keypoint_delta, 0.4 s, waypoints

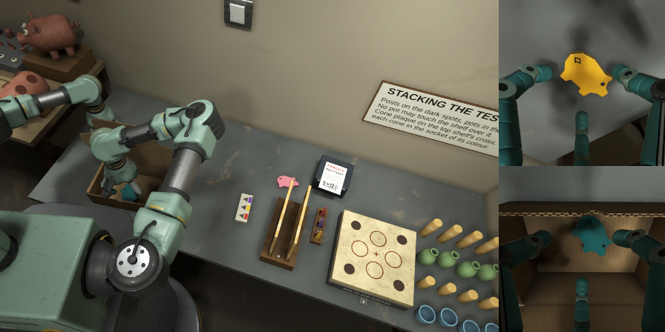R -342 958 526, 0 100 1, -76 0 65, 79, tips 0 -47 146, 41 24 147, -41 24 147. L -469 992 763, 0 100 0, -51 0 -86, 76, tips 0 47 147, 39 -23 147, -40 -23 147. Base. Camera 1034, 5 84 55, 100 -6 0

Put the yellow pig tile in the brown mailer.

R591467474509501502491501493t500499500i501500500m499500500 L501527500505499508495499491t500495500i497502500m504503500 B500500500
